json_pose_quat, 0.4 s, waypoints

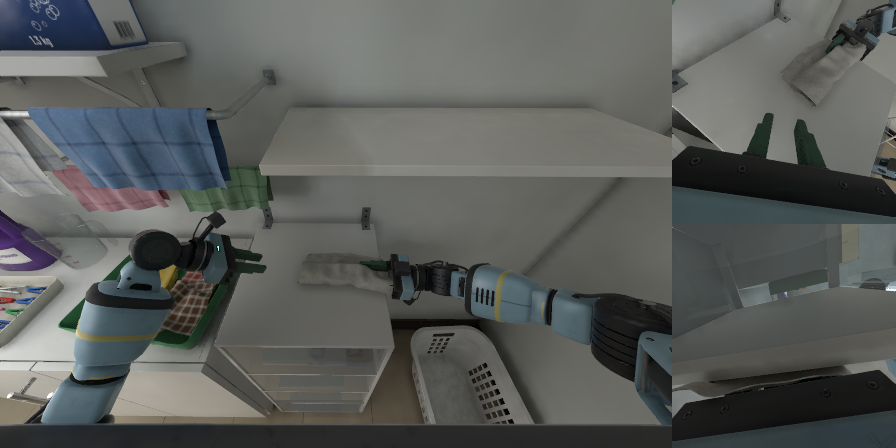R 499 -73 895, 8 100 0, -100 8 -1, 47. L 493 193 948, 35 -66 -66, -88 -47 0, 29. Base. Head 0 43. Camera 151 0 1398, 73 0 -68, 0 -100 0
{"right": {"position": [0.499, -0.073, 0.895], "rotation": [0.522, -0.482, 0.519, 0.475], "gripper": 0.047}, "left": {"position": [0.493, 0.193, 0.948], "rotation": [0.213, 0.781, -0.471, 0.352], "gripper": 0.029}, "base": [0.000, 0.000, 0.000], "head": [0.001, 0.749]}

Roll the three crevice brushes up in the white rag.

{"right": {"position": [0.497, -0.096, 0.895], "rotation": [0.523, -0.481, 0.519, 0.475]}, "left": {"position": [0.495, 0.192, 0.948], "rotation": [0.214, 0.780, -0.472, 0.351]}, "head": [-0.002, 0.748]}
